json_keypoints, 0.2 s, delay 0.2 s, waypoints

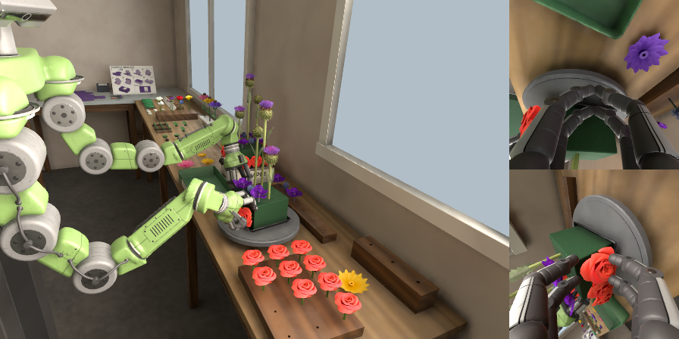R 612 -2 977, 62 52 -58, -59 -17 -79, 43, tips 18 -30 147, 18 29 147, -18 30 147, -18 -30 147. L 653 227 945, 21 -35 -91, 86 51 0, 0, tips 18 7 146, 18 -6 146, -18 -6 146, -18 7 146. Base. Camera 392 -894 1530, 24 88 -40, 97 -25 4
{"right": {"points": [537.4, -64.8, 1046.5, 631.1, 3.1, 1001.7, 593.6, -7.6, 951.8], "thumb": [18.4, -29.9, 146.9], "index": [18.4, 29.4, 146.8], "middle": [-18.4, 29.6, 147.0], "ring": [-18.4, -29.6, 146.7]}, "left": {"points": [628.5, 269.0, 1054.7, 662.1, 231.8, 945.2, 644.9, 221.6, 945.2], "thumb": [18.2, 6.8, 146.1], "index": [18.4, -6.2, 146.4], "middle": [-18.4, -6.4, 145.6], "ring": [-18.4, 6.6, 146.0]}, "base": [0.0, 0.0, 0.000]}

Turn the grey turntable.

{"right": {"points": [518.3, -104.1, 1062.9, 611.4, -34.1, 1020.3, 567.6, -31.2, 975.5], "thumb": [18.1, -30.0, 147.1], "index": [18.4, 29.2, 147.1], "middle": [-18.4, 28.7, 146.4], "ring": [-18.4, -29.9, 146.8]}, "left": {"points": [632.7, 251.6, 1036.4, 666.2, 214.3, 926.9, 649.0, 204.1, 927.0], "thumb": [18.2, 4.6, 144.8], "index": [18.4, -3.0, 144.9], "middle": [-18.4, -2.9, 144.1], "ring": [-18.4, 2.8, 144.3]}, "base": [0.1, 0.1, 0.000]}
